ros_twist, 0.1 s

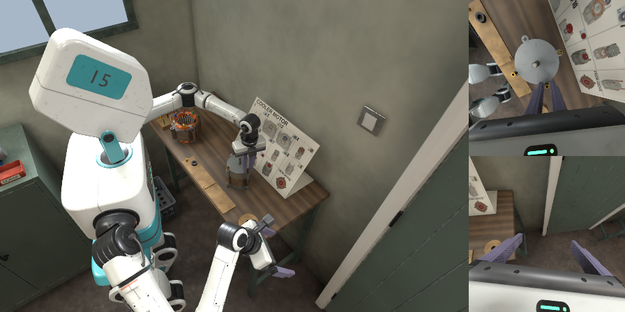R 490 -297 1021, 61 3 -79, 4 -100 0, 128. L 525 131 931, 0 -1 -100, 100 6 0, 18. Camera 243 -632 1891, 19 65 -73, 96 -28 0

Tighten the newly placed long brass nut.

right_twist: {linear: {x: 0.000, y: 0.000, z: 0.000}, angular: {x: 0.00, y: 0.00, z: 0.00}}
right_gripper: {position: 0.128}
left_twist: {linear: {x: 0.000, y: 0.000, z: 0.000}, angular: {x: 0.00, y: 0.00, z: 0.00}}
left_gripper: {position: 0.000}
